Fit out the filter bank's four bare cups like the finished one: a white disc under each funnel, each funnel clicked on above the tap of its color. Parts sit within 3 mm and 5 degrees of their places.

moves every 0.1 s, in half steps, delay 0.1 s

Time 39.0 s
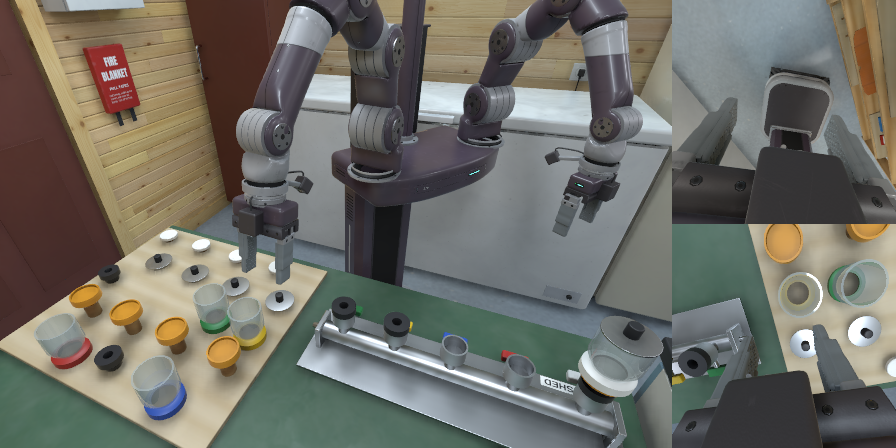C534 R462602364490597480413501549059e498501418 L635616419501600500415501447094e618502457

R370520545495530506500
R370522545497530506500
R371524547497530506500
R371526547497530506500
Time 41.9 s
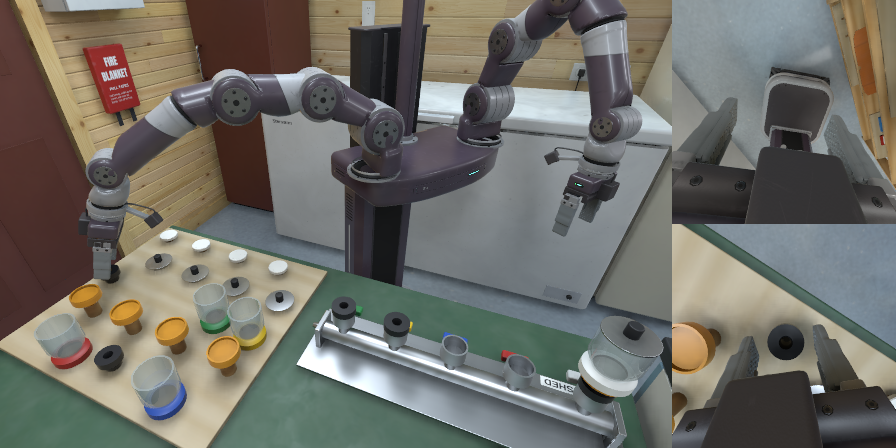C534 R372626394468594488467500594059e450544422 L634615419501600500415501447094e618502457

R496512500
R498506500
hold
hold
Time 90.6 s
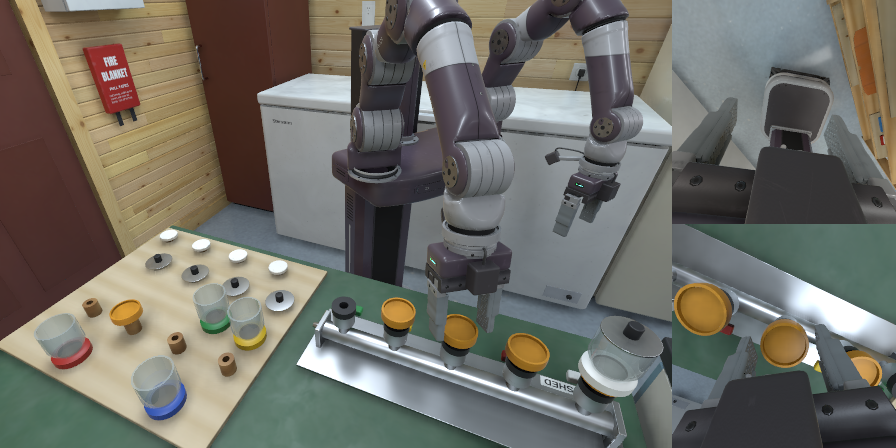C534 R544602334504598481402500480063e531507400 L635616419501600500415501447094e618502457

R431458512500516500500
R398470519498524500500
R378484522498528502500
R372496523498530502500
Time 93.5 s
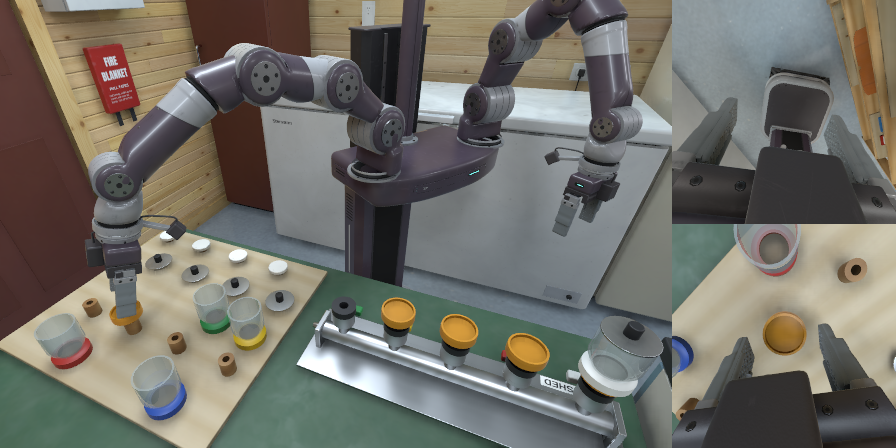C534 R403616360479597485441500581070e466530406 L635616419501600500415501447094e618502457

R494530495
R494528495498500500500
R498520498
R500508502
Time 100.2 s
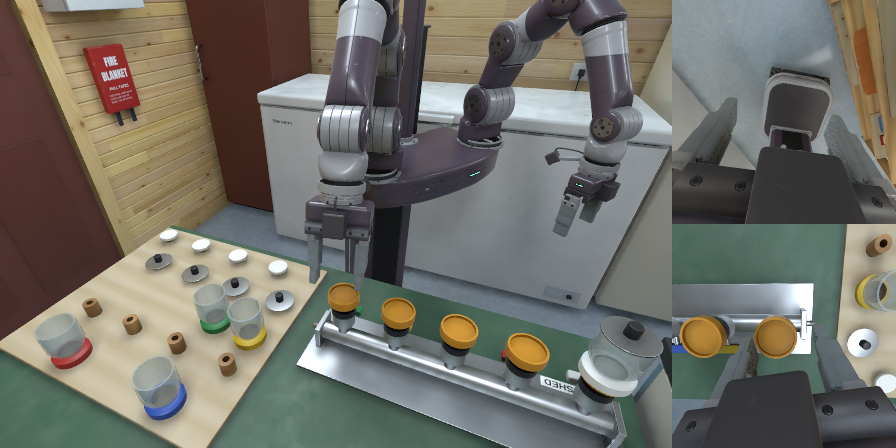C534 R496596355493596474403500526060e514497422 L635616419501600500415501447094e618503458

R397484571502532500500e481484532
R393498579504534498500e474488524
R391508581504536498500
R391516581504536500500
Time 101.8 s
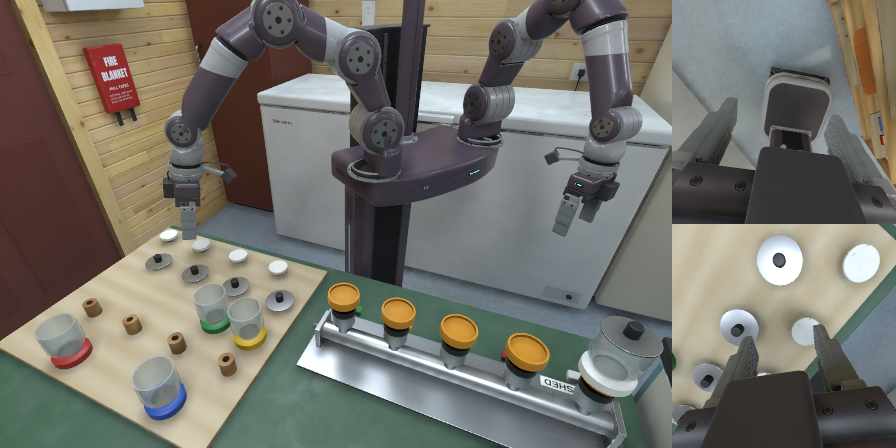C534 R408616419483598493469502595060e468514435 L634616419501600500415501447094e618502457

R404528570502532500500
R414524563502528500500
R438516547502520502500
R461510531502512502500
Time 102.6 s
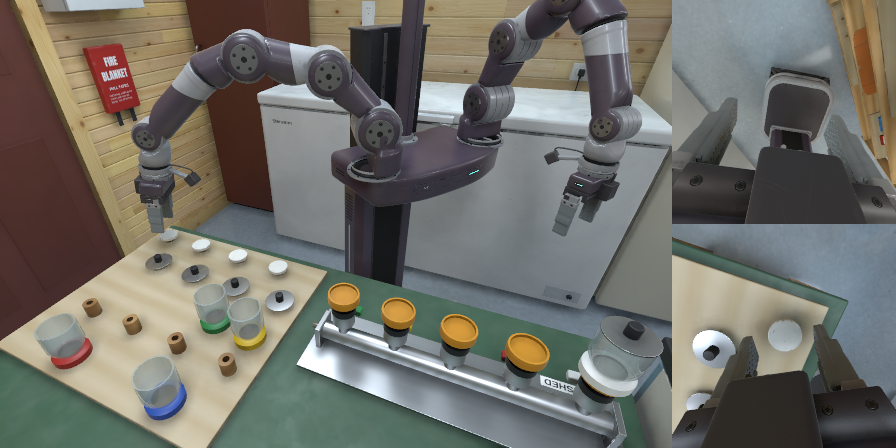C534 R388622434483599498490500600060e455527440 L635616420501600500415501447094e618502457

hold
R500506500
R500514500
R498522500
R496526500
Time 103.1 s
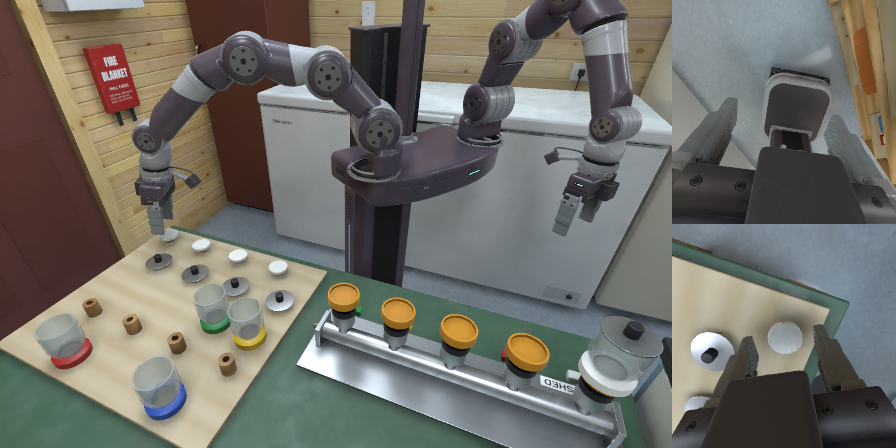C534 R387623434483598498490500600060e455528440 L634616420501600500415501447094e618502457

R498524500
R500518500
R500510500
R500504500
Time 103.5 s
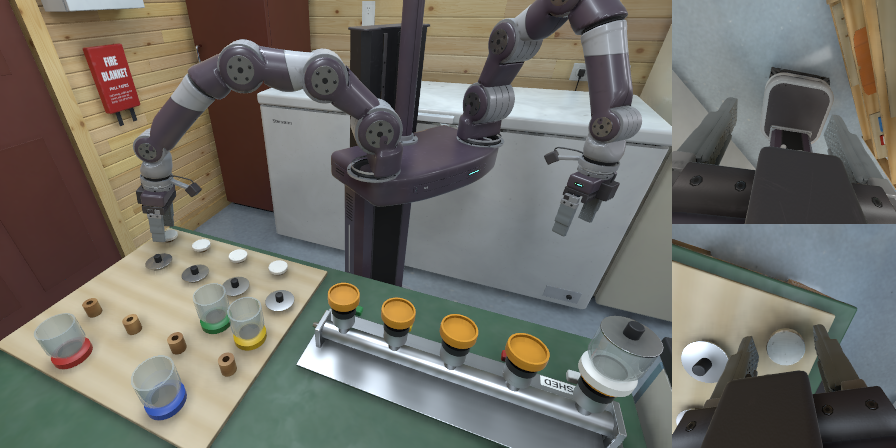C534 R386629433483598498490500600060e453532440 L634615420501600500415501447094e618502457

hold
hold
R502498500500500502460
R502498500500500500460
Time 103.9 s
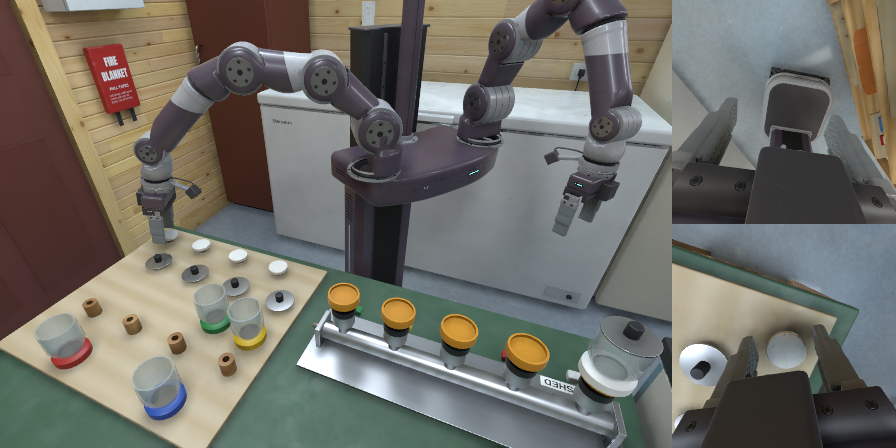C534 R386629433482598498490500600060e453532440 L634615420501600500415501447094e618502457

R502500500500500500460
R502500502500500500490
R502498502500500500490
R502498500500500500490
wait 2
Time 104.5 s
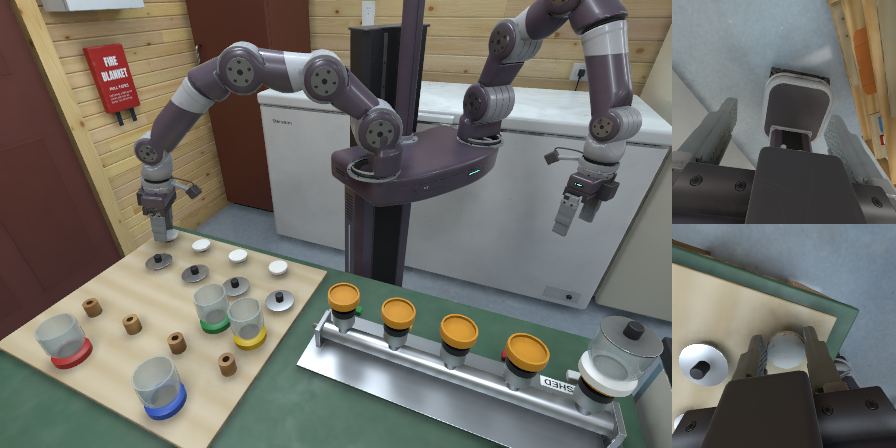C534 R386630433483598498490500600041e452532440 L634616420501600500415501447094e618502457

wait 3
R502484500
R508468499
R529448484500492500500
R557436467500484500500
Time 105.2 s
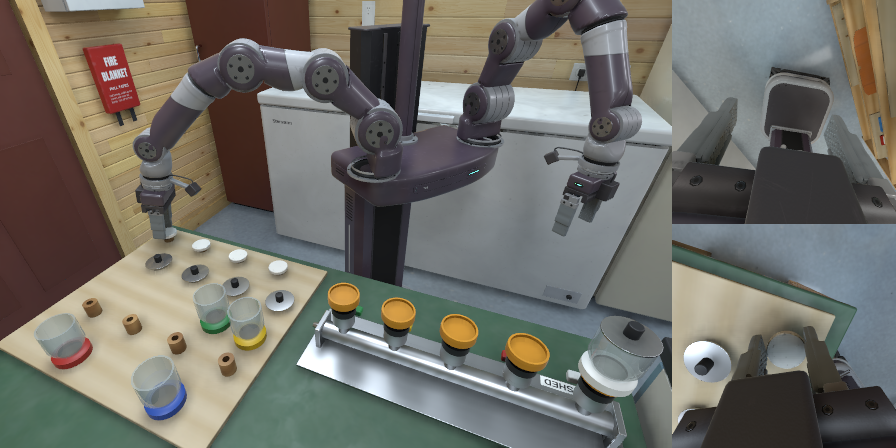C534 R387625433482598498490500599041e456527440 L634615420501600500415501447094e618502457

R583438449500476500500
R602446439500470498500
R612456433500466498500
R614462432500466498500
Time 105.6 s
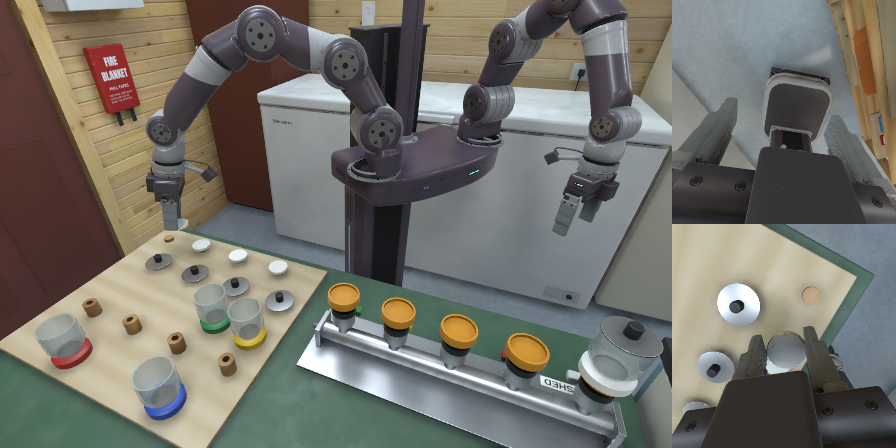C534 R405613421482598495472500596041e470512435 L635616420501600500415501447094e618502457

R616468432498466496500
R616472432498466496500
R618474432500466498500
R618476432500466498500
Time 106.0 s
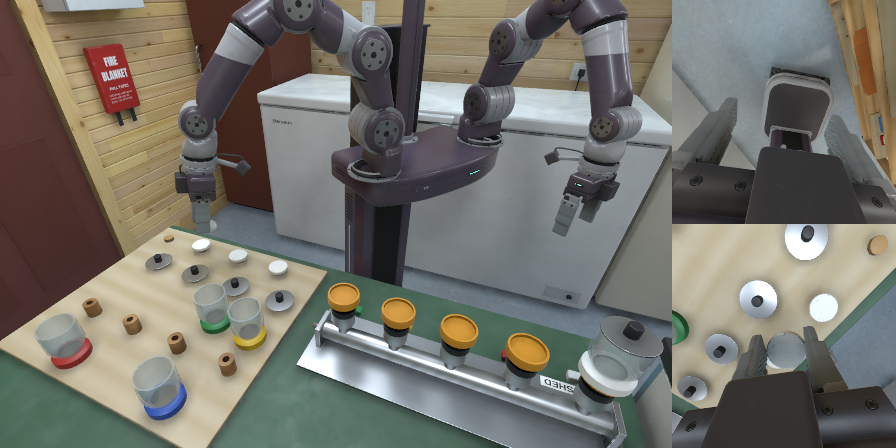C534 R429607407484598491449499586041e487502431 L635616419501600500415501447094e618502457

R618478432498466496500
R618478432498464496500
R618480430498464498500
R618480430498466498500
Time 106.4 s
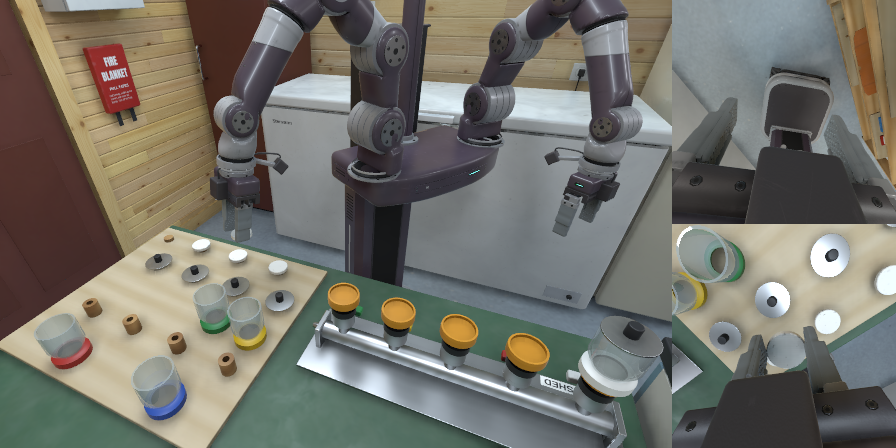C534 R454603392487598488429499571041e501497429 L635616419501600500415501447094e618502457

R618480432498466498500
R618482432498466498500e541484490 Le500500502
R620484432498464496500
R620484432498464496500
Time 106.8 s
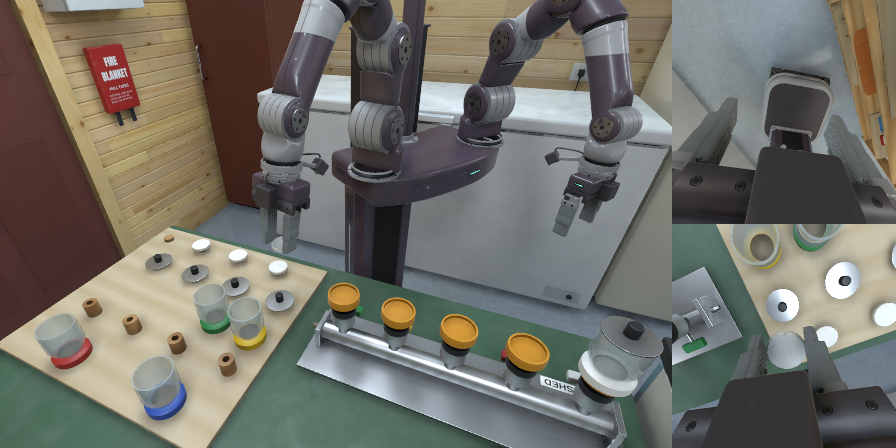C534 R478599377489598485415498552041e510494427 L635616419501600500415501447094e618502457

R620484432498464496500
R620486432498466496500
R620490432498466496500
R620492432498464498500
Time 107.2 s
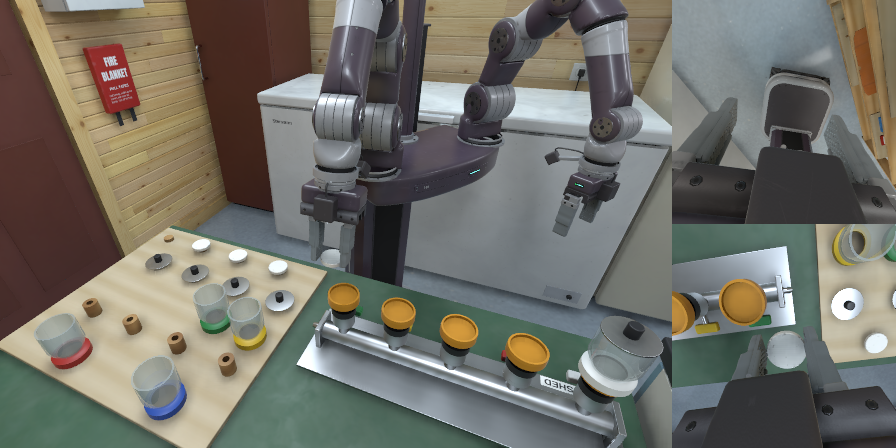C534 R503597362494598483404499529041e517494422 L635616419501600500415501447094e618502457

R618494430498464498500
R618496430498464496500
R620498430498466496500
R620498430498466498500
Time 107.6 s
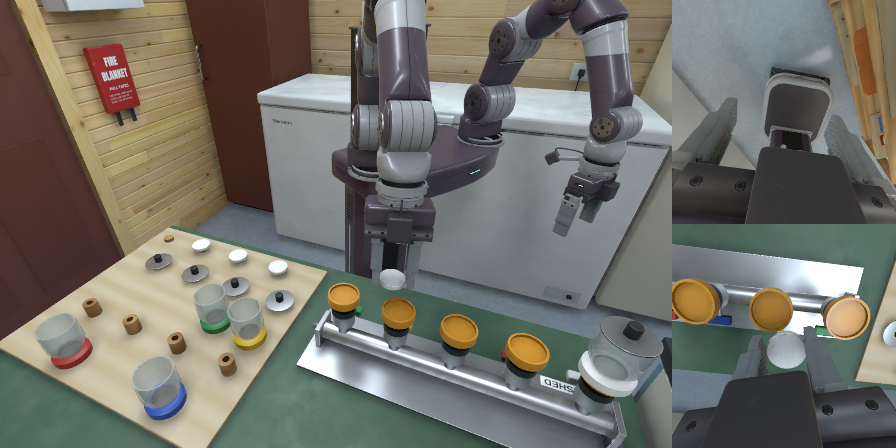C534 R527596347499598483400500504041e525498411 L635616419501600500415501447094e618502457

R618500430498464498500
R618500432496464498500
R612500435496468498500
R599500442498472498500
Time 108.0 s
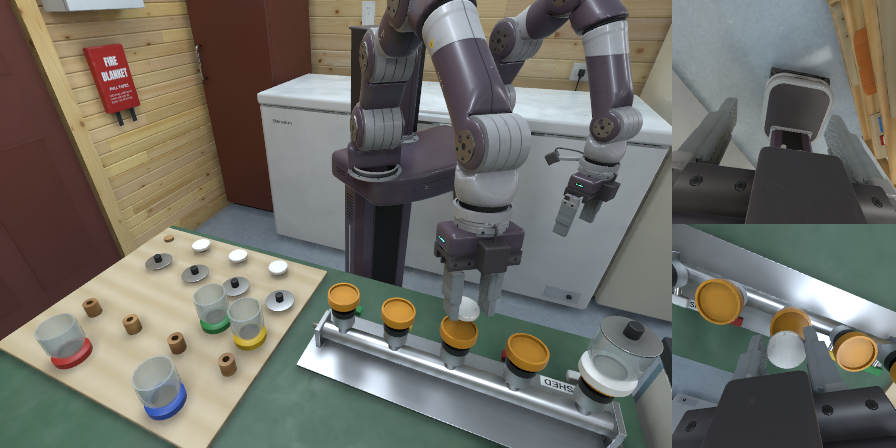C534 R549596334503598483402500482041e533504402 L635616419501600500415501447094e618502457

R574502458498478498500
R546500474498486498500
R523498488
R508498497498498498500
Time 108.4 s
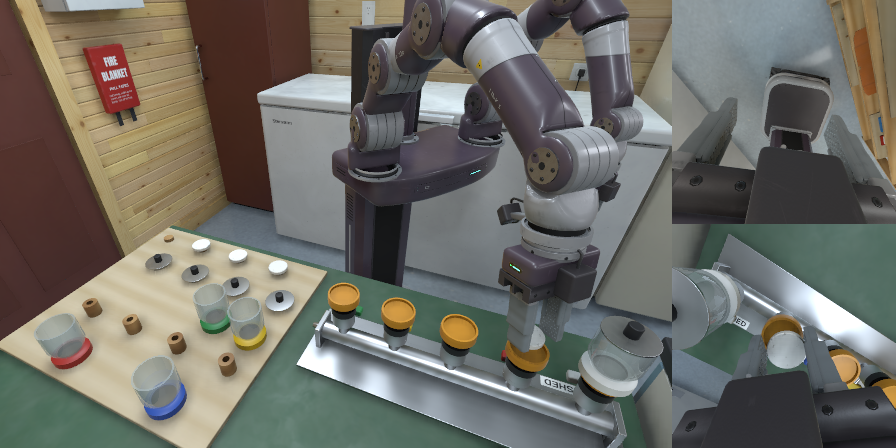C534 R565597324506598483406500467041e540512394 L635616419501600500415501447094e618502457

hold
hold
hold
hold
R498506502
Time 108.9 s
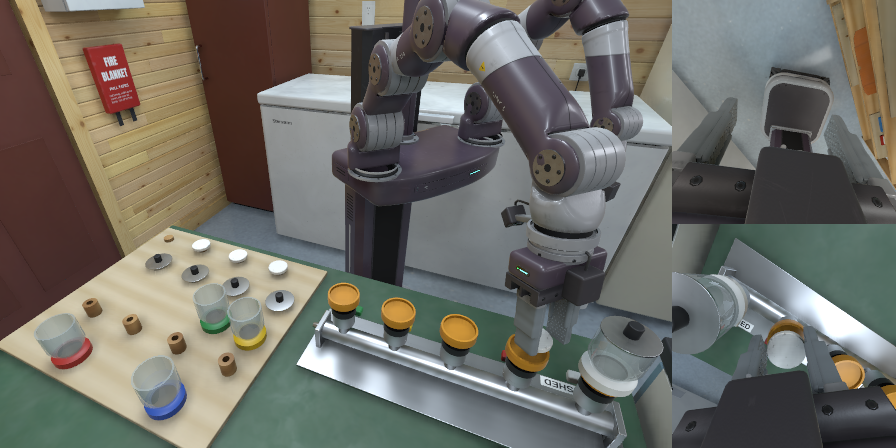C534 R566597324507598483406501466041e541512393 L635616419501600500415501447094e618502457

R498516504
R498520504
R500516502
R500510502
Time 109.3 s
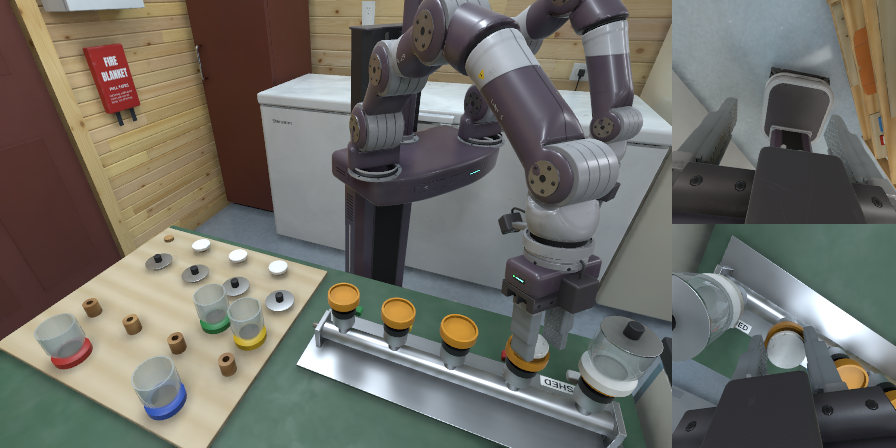C534 R566600324507598483406501466041e541513393 L635616419501600500415501447094e618502457

R500508502
hold
R500500502
R500498502
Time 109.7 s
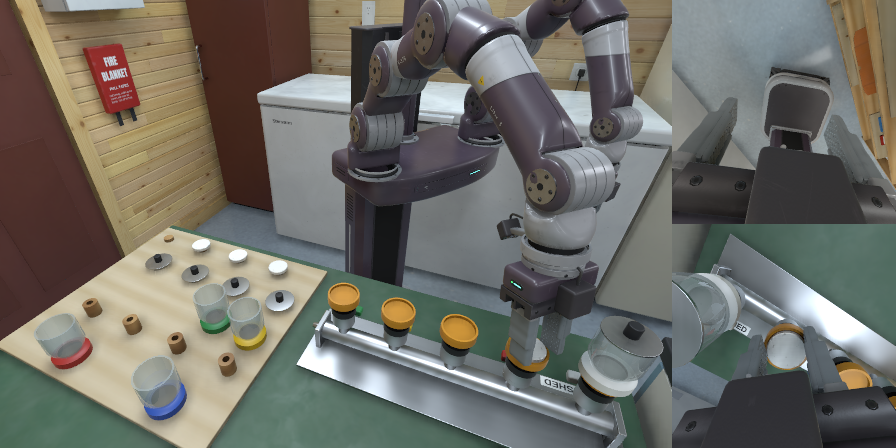C534 R566602324507598483406501466041e541514392 L635616419501600500415501447094e618502457

hold
hold
R500498502500500500520
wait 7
R498498502
hold
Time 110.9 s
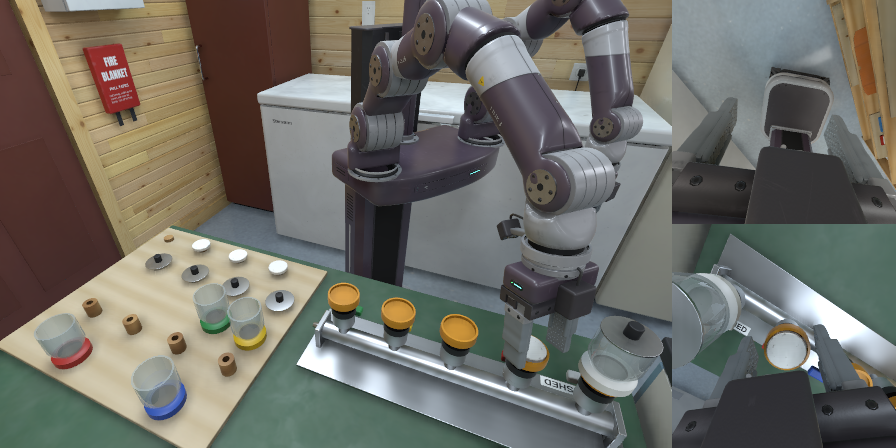C534 R566602324507598483406501466061e541514392 L635616419501600500415501447094e618502457

hold
hold
R498482504
R491466507500502500500
R468456521500510500500
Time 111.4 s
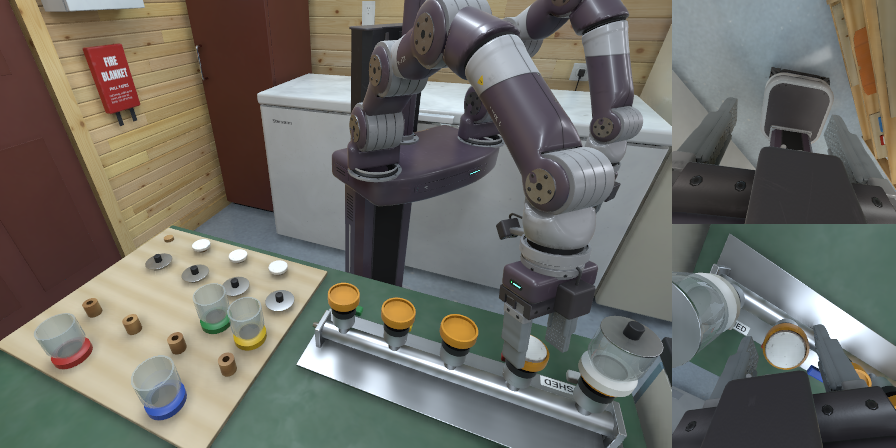C534 R565600324507598483406501466061e540512393 L635616419501600500415501447094e618502457

R440454539502518500500
R413462555502526500500
R394476567502534500500
R385490574500538500500
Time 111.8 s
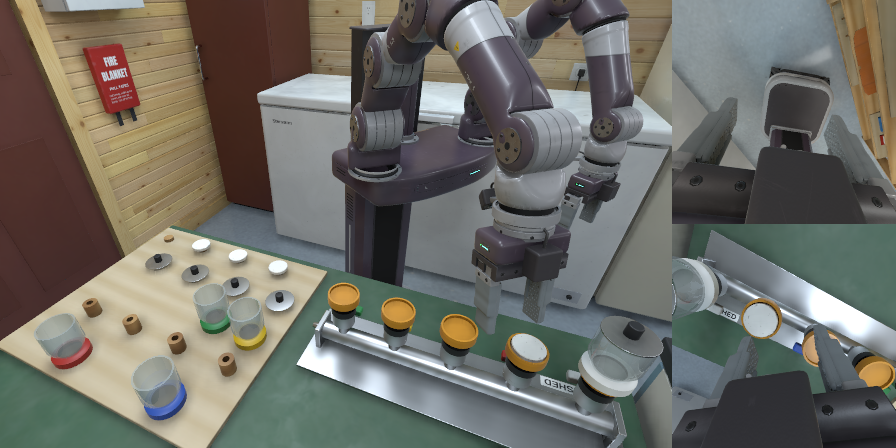C534 R554592331505598482403501478061e534505401 L635616419501600500415501447094e618502457

R383498576502538502500
R383506576502536502500
R383512574502536502500
R383518576502536502500
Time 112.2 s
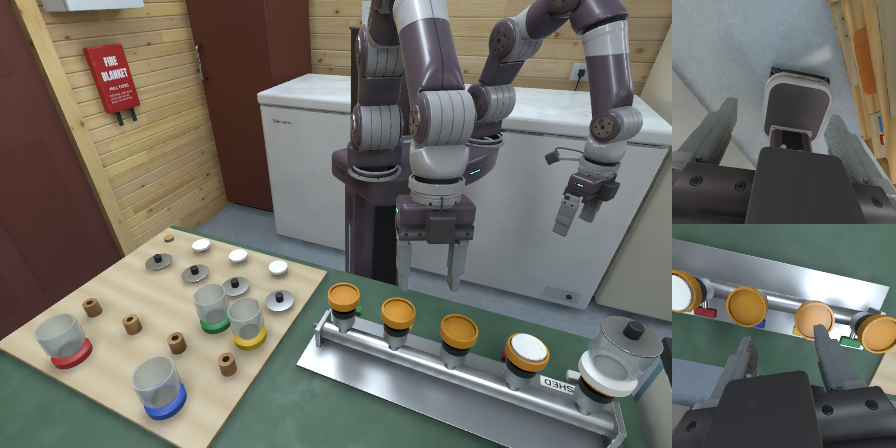C534 R527592348500598481400502508061e522496417 L635616419501600500415501447094e618502457

R385520578504538502500
R385522576502538502500
R387526577502536502500
R387528579502536502500
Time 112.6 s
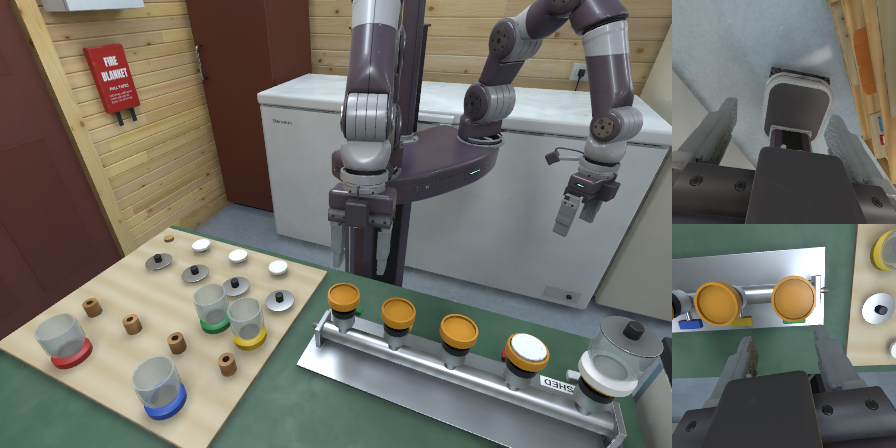C534 R503597364496598482406502534061e515494425 L635616419501600500415501447094e618502457

R387530579502536502500
R387532577502538502500
R387532577504538504500
R387532577504536504500
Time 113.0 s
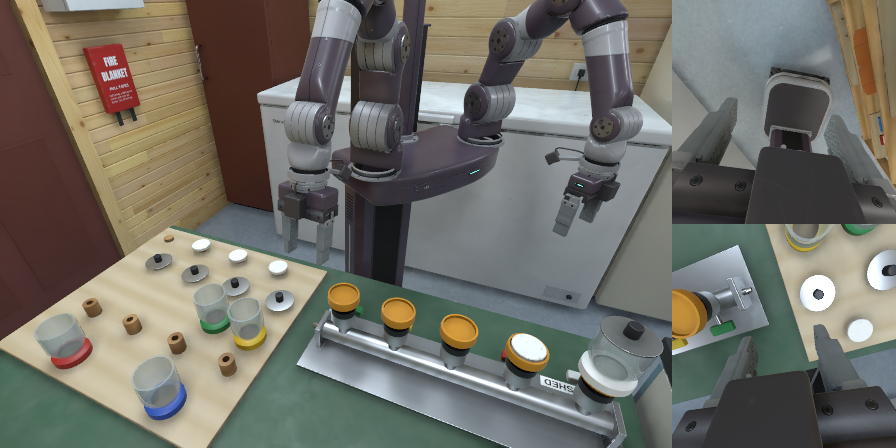C534 R482603377492598484416502555061e510495427 L635616419501600500415501447094e618502457

R387532577502536504500
R387530577502538502500
R387530577502538502500
R385530574502536502500
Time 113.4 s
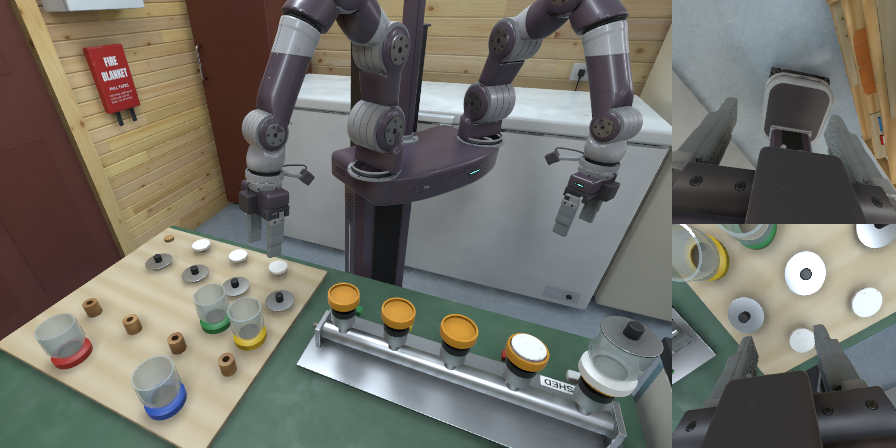C534 R456611395488599488436502577061e494500428 L635616419501600500415501447094e618502457

R385530574502536504500
R385528574502538504500
R387528575502536502500
R394526569502534502500
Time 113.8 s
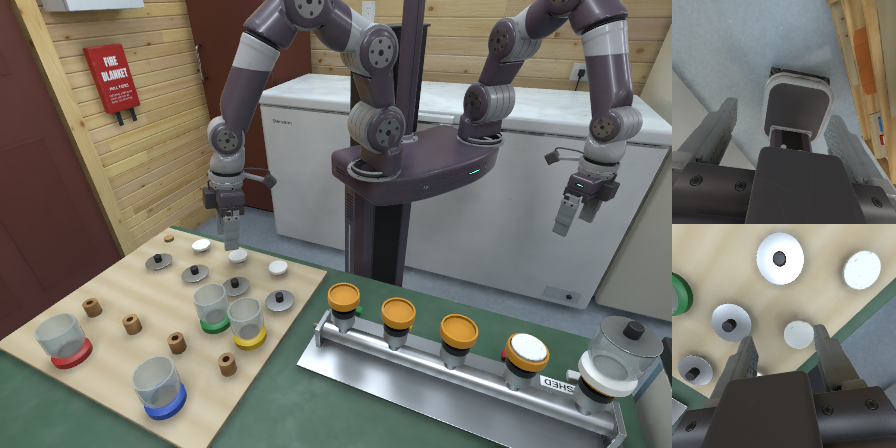C534 R435616408485599491456502590061e482505430 L635616419501600500415501447094e618502457

R402522562502532504500
R430516546502524504500
R455508530502514502500
R481502514
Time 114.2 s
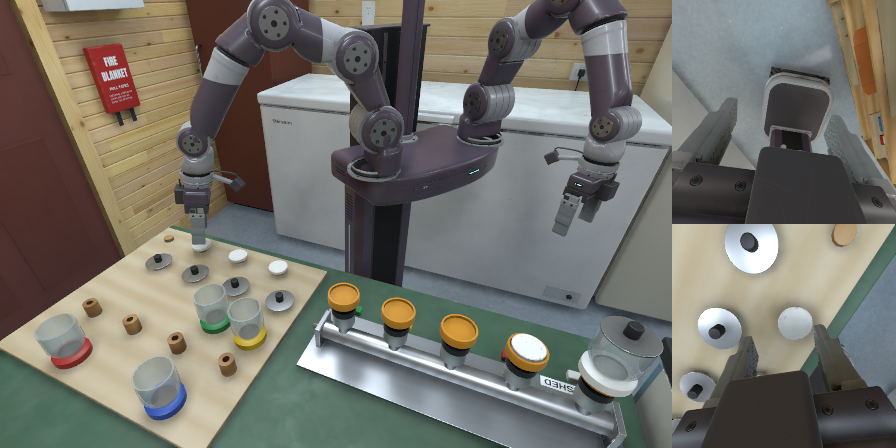C534 R414621421484599495477501597061e469514435 L634615420501600500415501447094e618502457

R494500505502502502500
hold
hold
hold
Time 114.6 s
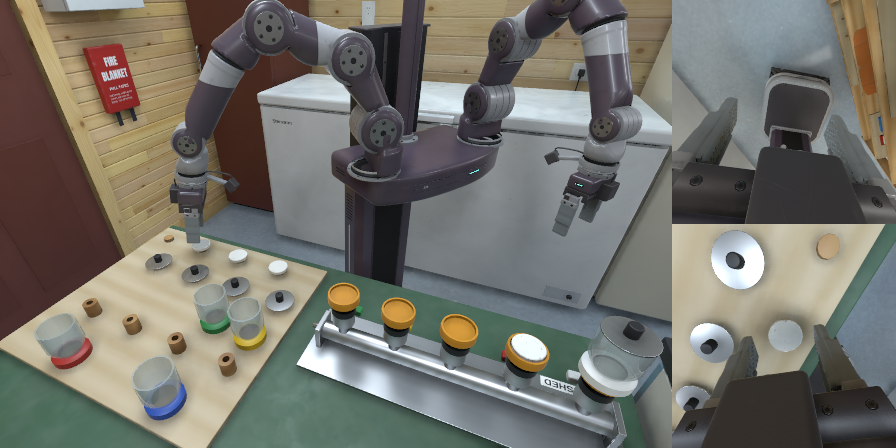C534 R412622423483598496478500598061e468514435 L635616419501600500415501447094e618502457

hold
hold
R502498500
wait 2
R502506500
R500516500
R498522500
